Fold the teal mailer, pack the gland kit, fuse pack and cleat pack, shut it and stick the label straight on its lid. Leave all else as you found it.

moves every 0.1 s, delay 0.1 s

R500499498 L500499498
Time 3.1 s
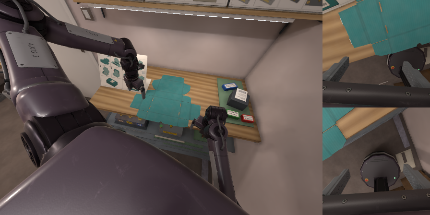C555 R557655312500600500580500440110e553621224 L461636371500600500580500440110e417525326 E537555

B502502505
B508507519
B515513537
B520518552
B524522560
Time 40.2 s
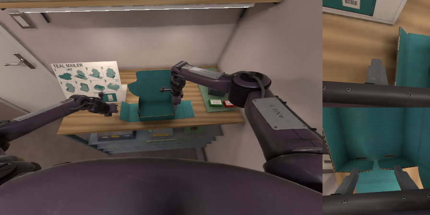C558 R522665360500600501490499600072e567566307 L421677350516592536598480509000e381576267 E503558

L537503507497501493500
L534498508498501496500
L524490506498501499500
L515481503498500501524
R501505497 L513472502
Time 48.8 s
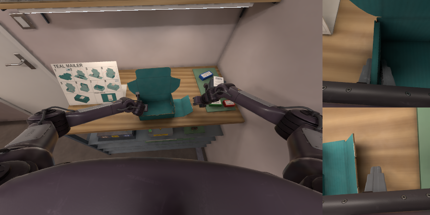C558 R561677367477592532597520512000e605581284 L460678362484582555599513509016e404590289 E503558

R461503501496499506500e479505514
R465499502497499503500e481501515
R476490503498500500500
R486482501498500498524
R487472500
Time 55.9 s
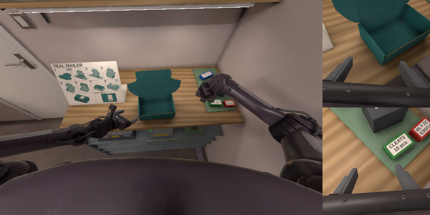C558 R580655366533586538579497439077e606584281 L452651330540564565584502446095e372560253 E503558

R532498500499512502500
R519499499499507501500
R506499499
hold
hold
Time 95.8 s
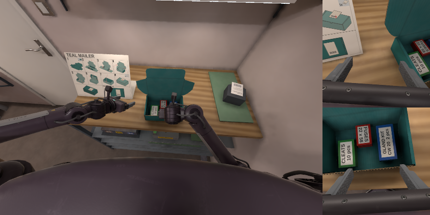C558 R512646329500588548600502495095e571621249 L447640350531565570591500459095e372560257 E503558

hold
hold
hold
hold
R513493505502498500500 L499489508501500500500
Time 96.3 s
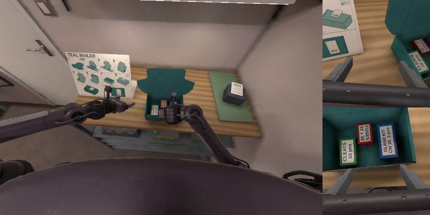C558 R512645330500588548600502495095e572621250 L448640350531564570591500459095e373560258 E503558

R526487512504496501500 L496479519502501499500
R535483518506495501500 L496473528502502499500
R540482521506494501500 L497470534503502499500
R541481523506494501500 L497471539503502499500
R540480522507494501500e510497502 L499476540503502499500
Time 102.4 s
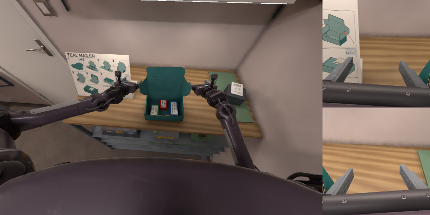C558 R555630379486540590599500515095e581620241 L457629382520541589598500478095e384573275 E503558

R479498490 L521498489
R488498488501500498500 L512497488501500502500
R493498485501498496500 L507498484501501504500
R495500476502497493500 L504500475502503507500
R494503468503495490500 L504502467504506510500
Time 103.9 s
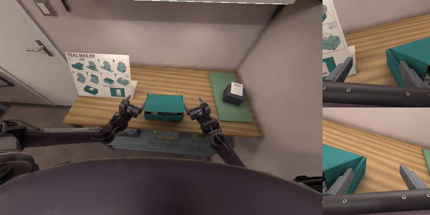C558 R549645354482534592594479526095e588615218 L461645357524535591592521467095e385580272 E503558

R516491500496503506460 L479481482495503498500
R506496499499501502460 L486478462497511505500
L495471458499515509500
R498500497499500500460 L504464465500516510500
R489505489496498502460 L516458480500515509500
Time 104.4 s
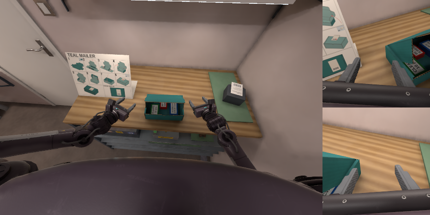C558 R555642355482537591596487524068e591614218 L454632343535542584585522453064e374564258 E503558

R478510480494495503460 L527455492499514508500
R469512471491493503460 L533456502499513508500
R466513466489492504468 L536458507499512507500
R470510468491493503500 L538462511499512507500
R477507475493495502500 L541467513499512507500e512502544
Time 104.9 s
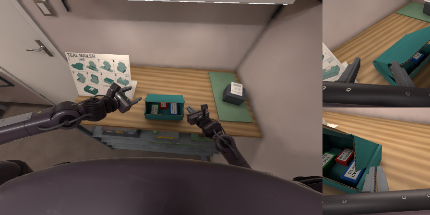C558 R540648341470549582593497536000e591612214 L470609342548549573567532434064e371555254 E503558

R488504486496497501500 L544473515499511507500
R497501495 L547479517499511508500
L550488517499512508500
R501500499 L552494517499513507500e538499554
L551500516499512507500e541497549
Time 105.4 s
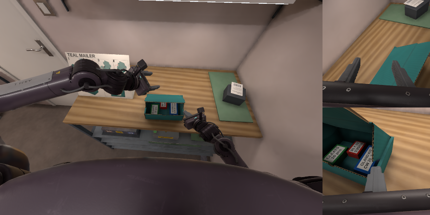C558 R536650336467553578592499539000e591611211 L495598352556557560546539420064e383556281 E503558

L549503515500512507500e543495543
L542506513500510507500e540498534
L533505511500508505500e533499524
L518502505
L504500500
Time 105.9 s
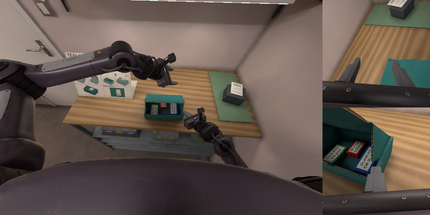C558 R535650336467553578592500539000e591611210 L517601360559565548525542413064e403554302 E503558

L498499498500500500500
hold
hold
R496502510499500501500 L499512487
R492505519 L498525474
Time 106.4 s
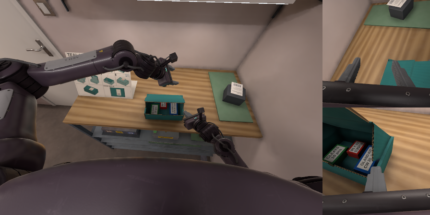C558 R535650336467553578592500539000e591611211 L518601360559564549525542413064e405554303 E503558

R493505514 L497529469
R496505504 L497526470
R499506498 L498519475500501500500
R500508497 L499511482
R501509498 L500513485
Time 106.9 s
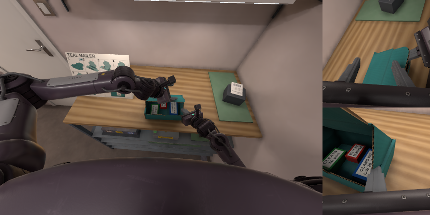C558 R533651342466552579592500539000e588615216 L517614345559565548525542413064e401562300 E503558

L500518486500500500500e498507497
R502507499498501499500 L500522488e498508497
R502507499 L500524490e499510497
L500525493e501511497
L500524495e502510498
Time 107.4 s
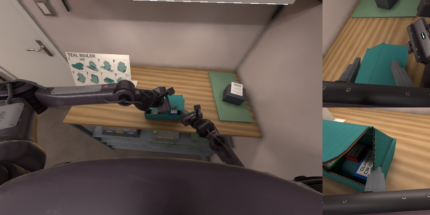C558 R533652342467552579592500539000e588615216 L517624340560564549526543413063e400566298 E503558

L500522497
R503505498 L500519500
R508499492 L500512501
R515493489497500499540
R523492504492501497540
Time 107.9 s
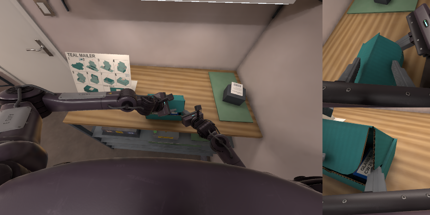C558 R534651340467553578592501539000e589614215 L517632340560564548525542413064e401570296 E503558

R525494523486502495540
R522497538483502493540
R517497543483502493540
R511497537486502495540
R506497528489501496528
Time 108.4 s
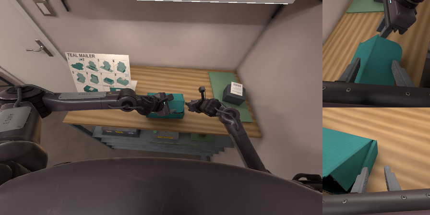C558 R545649356476574563594501535039e589617237 L517632340559565548524542413064e400570297 E503558

R504498523491501497500
R504498523492501497500
R502499525491501497500
R499500527491501496500
R497501527492501496500
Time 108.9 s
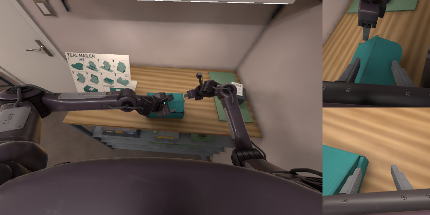C558 R547649371482585549594502533060e581615262 L517632339559565548525542413064e400570297 E503558

R495501526491501497500
R486506528488501496500
R476512528486502495500
R473516512491501496500e475481527
R476518493497501498500
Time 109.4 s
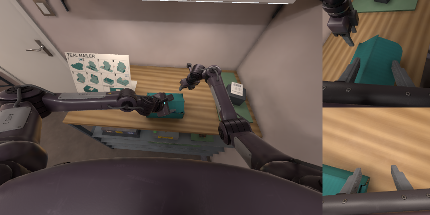C558 R539653386489595530595501531060e569602287 L517632339559565548525542413064e400570296 E503558

R485514488
hold
hold
R501500499
L501501501
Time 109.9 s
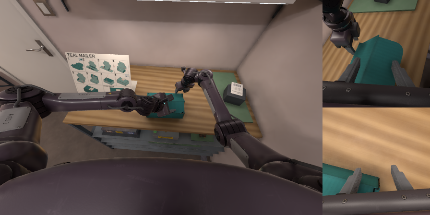C558 R534658383490595529595500530060e566603286 L516632339559565548525542413064e400570296 E503558

R501499498500499500500 L504505509498499500500
R503499496500498500500 L507510517495498500500
L507512518494499501500
L504511515494500501500
L501509514494499500500
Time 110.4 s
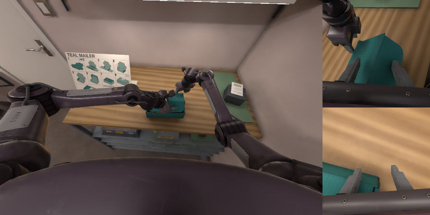C558 R535658383490595529595501531060e566603286 L519637345558569543525535410065e405571299 E503558

R500501497500499499500 L501509513494499500500
L501511510496499500500
L501511506498499500500
L500512502
L500513498e504503501
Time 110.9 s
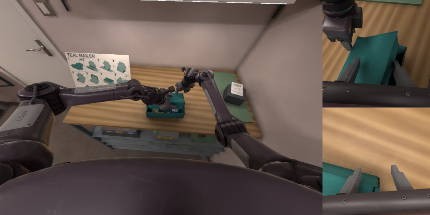C558 R535658383490595530595500531060e566603286 L519643350559572537525527407065e409573301 E503558

L499514496
L499514494499500501500
L500511492492500501500
L500505491485499501500
L500505489481499501500
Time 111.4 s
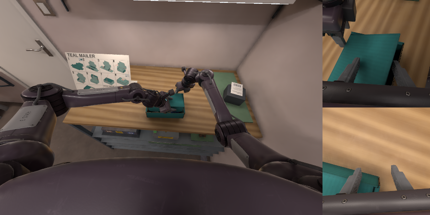C558 R535658383490595530595500532060e566603286 L519647347558574533525522406066e409574301 E503558

L499509489482499500500
L499513491487499500500
L500516492492500500500
L500516493
L500512495
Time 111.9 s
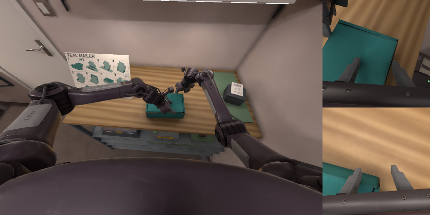C558 R535658382490595529595500532060e566603285 L519652344558580516525501403064e413574302 E503558

L500507496
hold
hold
R502484500 L500490495
R506469501 L498477495498500501460e496488503
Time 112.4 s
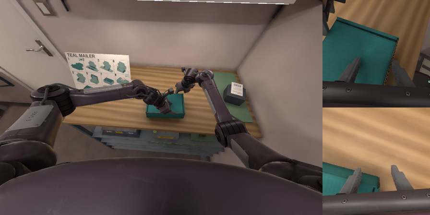C558 R535658382490595529595500532060e566603285 L519653343558580516525502403064e413576302 E503558

R519464496 L489472506500498498460e489485500
R532471491500500499469 L477479517501496497460
R539484499502503493500 L471482523501496496500
R541497510505506487500 L470482525501496495500
R543503515506507484500 L470483525502496495460
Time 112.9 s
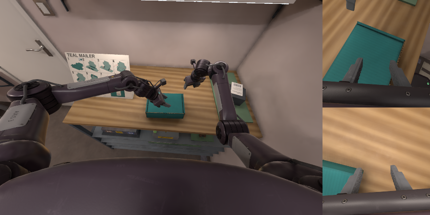C558 R550644383498595532595492529050e567603286 L509641351561577520530500405047e405570300 E503558

R543503516507507484500 L472483524502496496460
R542502515507507484500 L476485520501496496500
R542502514507507483500 L481487516501497497500
R542501514507507483500 L489493508
R542501514507507484500
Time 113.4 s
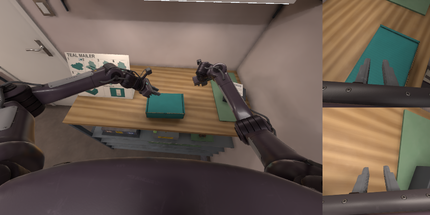C558 R573646392531586541591460513029e583597286 L495634362564572526537500407024e397567294 E503558

R543501515507507484500 L500500499500499500500
R542501514507507484500
R542501514507507484500
R540500513507507484500
R535498512507506485500
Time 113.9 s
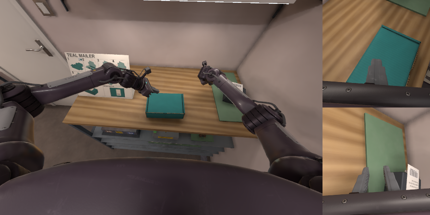C558 R596648400560567544575434496029e587588291 L495634362564572526537500407000e396567294 E503558

R529498509505505488500
R516497505503502493500
R504497500
R500498498501500499500
R500499497
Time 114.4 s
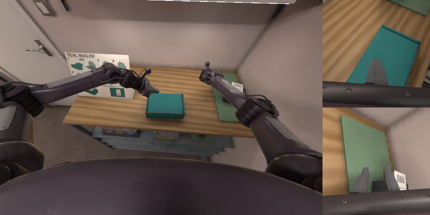C558 R606648404572554544565425487029e581584296 L495634362564572526537500407000e396567293 E503558

L500499499
hold
R501499496 L501499499
R503499495 L504499498 B501502501
R506499493500501500500 L506499496500501500500 B502503503
R508498492 L507499495 B503504504
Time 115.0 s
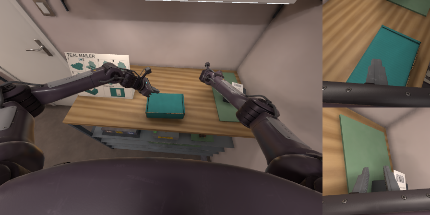C558 R607648404572554544564424487029e582584296 L496633362564572526538500407000e396567294 E503558

R509498491 L508500495 B504506504
R512499490500501500500 L511500494500501500500 B505507504
R514499489 L512499493 B505508505
R516499487500501500500 L514499493500501500500e508498507 B506508506
R518498485500502500500 L517499491500502499500 B507509507
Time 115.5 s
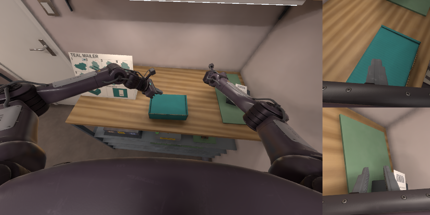C558 R613648400573554543564424486029e588585292 L501634359564572525536500407000e399568295 E503558

R520499484500502500500 L518499491501502500500 B507510508
R521499483500502500500e514498492 L518500490500502500500 B507511508
R521498482e515497491 L518499489500502500500 B508512508
R522498482500502500500 L519499489 B509513509
R523499481500502500500 L521499488500502500500 B509513510
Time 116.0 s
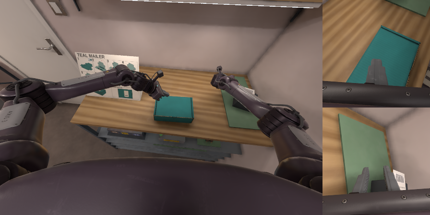C558 R624647392574554541564424484029e598585286 L511633355565572523532500405000e403568299 E503558

R523499481500502500500 L521499488 B509513510
R524499479500502500500 L521499488500502500500 B509513509
R524498479500502500500 L522499487500502500500 B509513509
R524499478500502500500 L521499487500502500500 B509514510
R523499479500502500500 L520499488500502500500 B509514510
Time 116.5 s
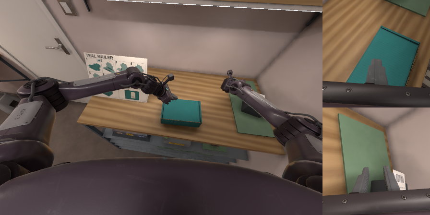C558 R638648382575554538563425482029e608584277 L524633349566572520529500404000e410570303 E503558

R522498479500502500500 L519500488500502499500 B509513510
R521498480500502500500 L520500487501502499500 B509513510
R521499481500502500500 L520499487501502500500e517500507 B509513509
R520499481500502500500 L519499488500502500500 B509512508
R519498482500502500500 L517499489 B508511508
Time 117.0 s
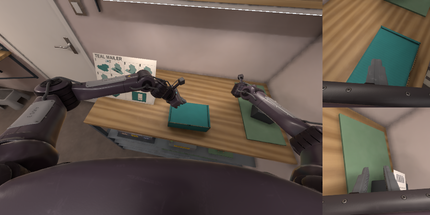C558 R650648371577554535563425480029e615583268 L535634343567572518525501403000e418572306 E503558

R517499482 L515499488500501500500 B507510508
R516498483501501500500 L514498489500502500500 B507510507
R514498484501502500500 L513499490 B506509506
R512498487 L511500492500501500500 B505508506
R510499489 L509500493500501500500 B505507505
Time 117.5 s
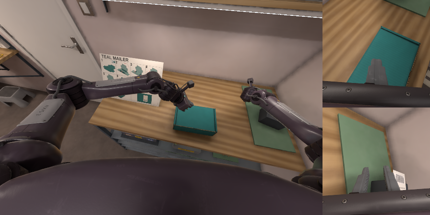C558 R660648363578554533562425477029e619580262 L544633338567572516523500403000e425573308 E503558

R509498490500501500500e502495500 L508499493 B504506504
R506499492 L506499494 B503504503
R505498493 L504499495 B502503503
R503498494 L502499496500501500500
L500499498 B501501501
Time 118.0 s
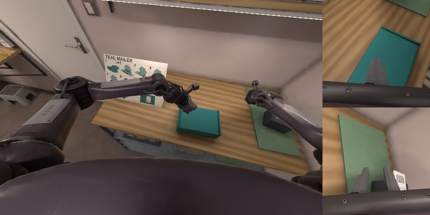C558 R665648358578554532562425476029e621578259 L549634335567572515522500402000e428574308 E503558

hold
hold
hold
hold
hold
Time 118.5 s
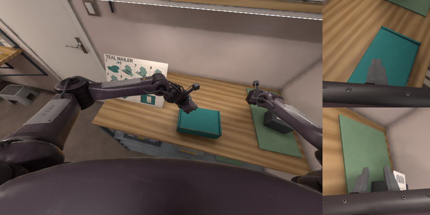C558 R665648358578554532562425476029e621578259 L549634335568572514521500402000e429574308 E503558

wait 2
R499498499e499504502 Le502502501
Re500506501 L499499499e502504501
Re500507501 L499498499e502505502
Re501508500 Le502505502
Re501509500 Le501506502
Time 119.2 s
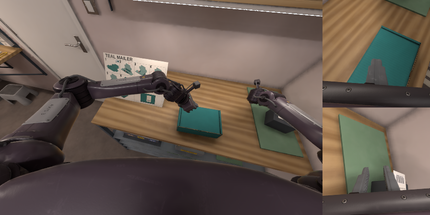C558 R665645358578554532562425476029e622577258 L549631335567572515521500402000e428572309 E503558

Re501511500 Le502507502
Re501512500 Le502508503
Re502513500 Le502509503
R499497499e502515500 Le502509503
Re501516499 Le502510503
